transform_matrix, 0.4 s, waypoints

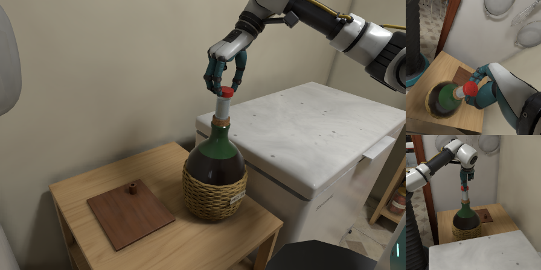R 401 -434 385, 0 1 -100, 43 90 0, 36, tips 15 20 124, 24 71 125, 6 71 125, -10 42 56, -22 41 51. Base. Camera 146 148 608, 41 -77 -49, -86 -50 7
matrix: -0.902 0.432 -0.003 0.401 0.432 0.902 0.005 -0.434 0.005 0.004 -1.000 0.385; gripper: 0.036; thumb: 0.015 0.020 0.124; index: 0.024 0.071 0.125; middle: 0.006 0.071 0.125; ring: -0.010 0.042 0.056; little: -0.022 0.041 0.051
base: 0.000 0.000 0.000

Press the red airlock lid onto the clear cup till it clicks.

matrix: -0.902 0.432 -0.017 0.402 0.432 0.902 0.013 -0.434 0.021 0.004 -1.000 0.377; gripper: 0.021; thumb: 0.016 0.040 0.120; index: 0.022 0.061 0.123; middle: 0.005 0.061 0.122; ring: -0.011 0.042 0.056; little: -0.021 0.041 0.051
